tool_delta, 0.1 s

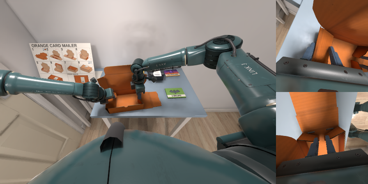R 6 457 373, 3 100 -4, 20 -4 -98, 23. L -178 462 356, 8 87 49, 96 -20 19, 46. Base. Head -11 49. Camera 516, 0 75 66, 100 0 0

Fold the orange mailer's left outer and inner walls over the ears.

R501501504499500500501 L498493514510509504490 B500500500 E499500
